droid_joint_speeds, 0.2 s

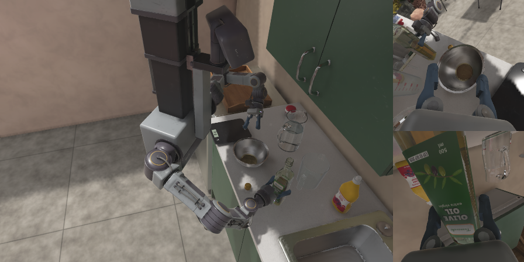R joints 77 14 41 81 -54 8 -96, 446 63 121, 48 88 0, -88 48 0, 72. L joints 131 114 59 122 81 -41 -13, 229 297 178, 11 -81 -57, -79 28 -55, 72. Torso joints 602. Base. Camera 439 -660 1101, -34 62 -71, 89 46 -3

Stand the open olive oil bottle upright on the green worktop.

[0.11, 0.20, -0.12, 0.32, -0.12, 0.00, -0.13, 0.00, 0.00, 0.00, 0.00, 0.00, 0.00, 0.00, 0.00, 0.00, 0.000, 0.000, 0.000, 0.00]
